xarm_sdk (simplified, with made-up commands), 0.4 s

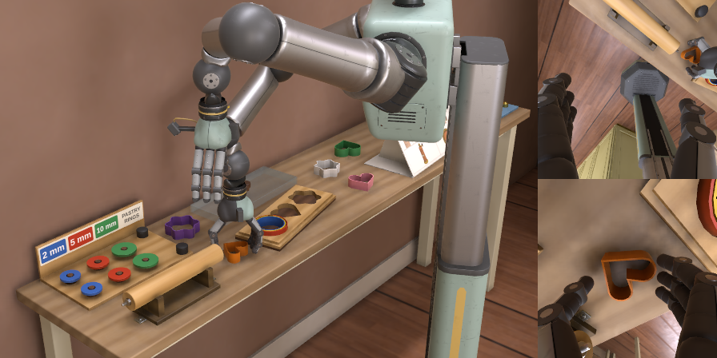R 451 -24 853, 0 0 -100, -89 -46 0, 79, tips 0 -52 145, 23 43 146, 0 45 147, -23 44 146. L 430 226 1163, 0 0 -100, 0 -100 0, 126, tips 0 76 145, 23 -74 147, 0 -74 147, -23 -74 147. Base. Camera 29 1677 1879, 17 -89 -43, -98 -19 0
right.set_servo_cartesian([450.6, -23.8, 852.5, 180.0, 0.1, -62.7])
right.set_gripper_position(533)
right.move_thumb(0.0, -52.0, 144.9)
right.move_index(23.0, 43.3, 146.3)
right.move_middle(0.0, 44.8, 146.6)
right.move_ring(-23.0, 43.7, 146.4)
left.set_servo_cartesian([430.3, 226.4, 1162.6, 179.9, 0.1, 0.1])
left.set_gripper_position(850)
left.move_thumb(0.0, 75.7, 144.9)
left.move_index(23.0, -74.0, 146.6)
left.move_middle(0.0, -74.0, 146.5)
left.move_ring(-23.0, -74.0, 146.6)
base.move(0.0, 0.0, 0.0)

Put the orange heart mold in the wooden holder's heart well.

right.set_servo_cartesian([450.8, -24.2, 852.8, 180.0, 0.2, -62.7])
right.set_gripper_position(374)
right.move_thumb(0.0, -38.2, 145.0)
right.move_index(23.0, 32.8, 146.4)
right.move_middle(0.0, 32.7, 146.6)
right.move_ring(-23.0, 32.7, 146.4)
left.set_servo_cartesian([430.2, 226.2, 1162.7, 179.9, 0.1, 0.1])
